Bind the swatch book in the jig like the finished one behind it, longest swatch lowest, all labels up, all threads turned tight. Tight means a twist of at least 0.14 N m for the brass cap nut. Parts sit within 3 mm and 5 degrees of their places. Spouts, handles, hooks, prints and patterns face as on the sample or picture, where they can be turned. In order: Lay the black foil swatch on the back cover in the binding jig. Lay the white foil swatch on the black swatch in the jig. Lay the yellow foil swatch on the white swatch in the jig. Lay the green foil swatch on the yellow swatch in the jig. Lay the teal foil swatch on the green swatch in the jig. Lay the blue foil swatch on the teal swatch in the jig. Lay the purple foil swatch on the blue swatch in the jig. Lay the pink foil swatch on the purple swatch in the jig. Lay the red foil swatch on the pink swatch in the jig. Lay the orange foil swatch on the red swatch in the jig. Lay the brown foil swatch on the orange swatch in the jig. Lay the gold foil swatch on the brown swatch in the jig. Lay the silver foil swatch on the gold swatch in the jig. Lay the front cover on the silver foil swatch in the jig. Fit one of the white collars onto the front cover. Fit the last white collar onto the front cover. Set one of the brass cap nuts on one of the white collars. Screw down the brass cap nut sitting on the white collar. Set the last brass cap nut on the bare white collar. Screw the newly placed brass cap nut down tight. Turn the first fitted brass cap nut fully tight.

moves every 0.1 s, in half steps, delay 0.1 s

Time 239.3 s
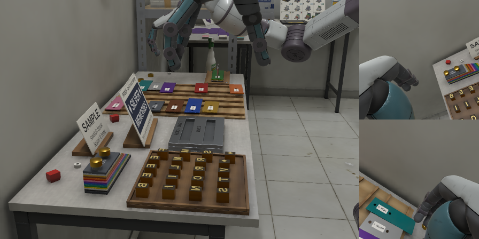C519 R484568636498600500401498512032t522531653i530583654m506584654e613560646 L514527409500600500600500505119t522514652i530370654m506370654e628484336

Rt500503500i500496500
Rt500503500i500495500m500496500
Rt500504500m500496500
R500500500i500495500m500496500
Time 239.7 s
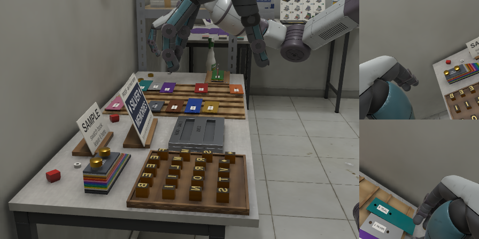C519 R484568636499600500401499512023t522535653i530577655m506580654e613559645 L513527409500600500600500505119t522514652i530370654m506370654e628485336

Rt500504500i500495500m500496500
Rt500504500i500495500m500496500
Ri500495500m500496500
Rt499504500i500495500m500496500
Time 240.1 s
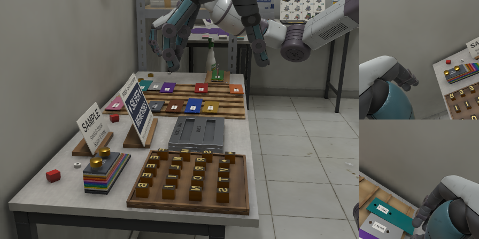C519 R484568636499600500401499512013t522540653i530571655m506575654e613559645 L513527409500600500600500505119t522514652i530370654m506370654e628485336

Rt499504500i500495500m500496500
Rt500504500i500496500m500496500
Rt500504500m500496500
R498504499t500498500i500508499m500503500
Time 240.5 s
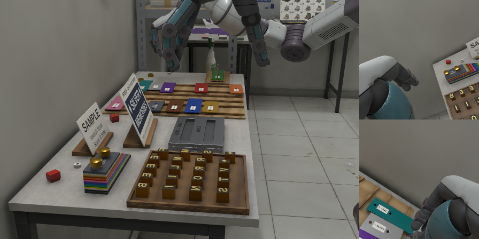C519 R484568636499600500401499512003t521544653i530566655m506570654e613559645 L513527409500600500600500505119t522514652i530370654m506370654e628485336

R488518493500500502500t500494500i500514501m500508500
R474534488501500504500t500490500i500515500m500512500
R460554481499498506500t500489500i500512500m500512500
R449564477499498506500t500489500i500510499m500511500
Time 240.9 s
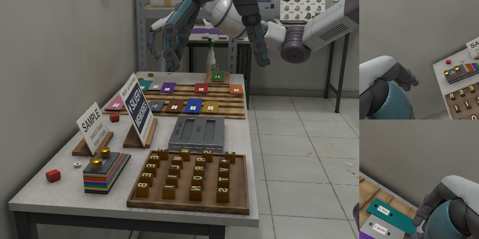C519 R481571635498600501401498512016t521540653i530577655m506576654e612561644 L513527409500600500600500505119t522514652i530370654m506370654e628485336

R449568475501498506500t500489500i500510500m500511500
R453560476502500508500t500489500i500511500m500511500
R465546482t500492500
R479530489501500504500t500495500
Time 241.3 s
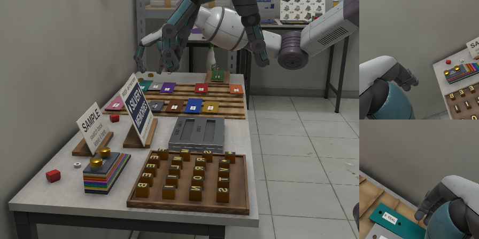C519 R471585630494600500401494511044t521526653i530590655m506591654e608566637 L513527409500600500600500505119t522514652i530370654m506370654e628485336

R488512495
R498504499
R500500502500500502500
hold
